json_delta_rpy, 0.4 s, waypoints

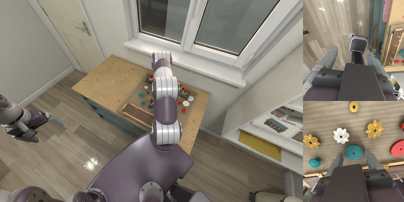R 308 -399 47, 0 0 -100, -95 -31 0, 70. L 416 176 394, 0 0 -100, 0 -100 0, 94. Base. Head -43 57. Camera -6 -48 885, 40 -37 -84, -68 -73 0

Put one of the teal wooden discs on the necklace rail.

{"right": {"position": {"x": -0.7, "y": -0.2, "z": -13.7}, "rotation": {"roll": -0.1, "pitch": -0.2, "yaw": 0.0}}, "left": {"position": {"x": -1.2, "y": -0.3, "z": 0.5}, "rotation": {"roll": 0.0, "pitch": -0.1, "yaw": 0.0}}}
